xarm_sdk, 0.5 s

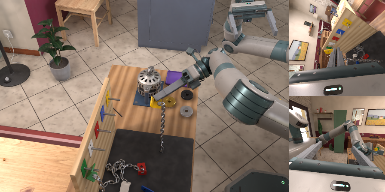R 382 -132 538, -16 98 -7, 98 15 -13, 128. L 703 111 382, 76 51 -39, -1 -59 -80, 3. Base. Camera 608 865 1203, 13 -67 -73, -98 -19 0
right.set_servo_cartesian([382.3, -131.6, 538.1, -118.4, -81.7, 37.5])
right.set_gripper_position(850)
left.set_servo_cartesian([703.3, 111.3, 381.7, -116.1, -26.5, -43.7])
left.set_gripper_position(20)
base.move(0.0, 0.0, 0.0)

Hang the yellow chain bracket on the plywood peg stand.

right.set_servo_cartesian([382.8, -132.0, 538.0, -119.0, -81.7, 38.1])
left.set_servo_cartesian([781.9, 61.9, 398.5, -99.1, -10.3, -48.1])
left.set_gripper_position(0)
